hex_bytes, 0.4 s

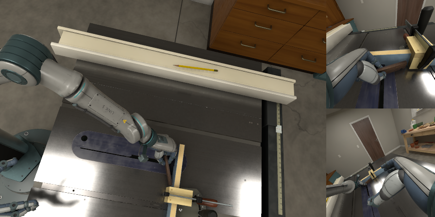R -239 612 30, 74 44 50, 58 -5 -81, 93, tips 15 -10 122, 21 103 119, 4 105 123, -13 105 119, -28 101 98. L 139 864 122, 10 88 -46, -97 -1 -23, 0, tips 16 -40 122, 17 -60 122, 7 -32 70, -8 -29 64, -17 -31 57. Camera 1762, 14 93 35, 99 -15 0

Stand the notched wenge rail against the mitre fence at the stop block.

8008008008008008000008008008008008008008008008008008008008008008007ED7F1841800800800FF38316D073B83C93D7578007FF8127F87FB8048088027FD
